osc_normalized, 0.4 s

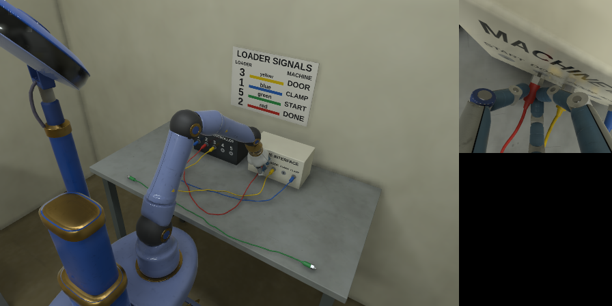R 620 -102 65, 47 -3 -88, -7 -100 0, 8, tips 0 -17 145, 6 6 144, -7 7 143. Base. Camera -400 -539 874, 72 43 -55, 53 -85 3

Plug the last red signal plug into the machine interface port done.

[0.061, -0.002, 0.005, 0.000, 0.000, 0.000, 0.85, 0.000, 0.037, -0.037, -0.053, -0.032, -0.037, 0.059, -0.031, -0.043, 0.000, 0.000, 0.000]
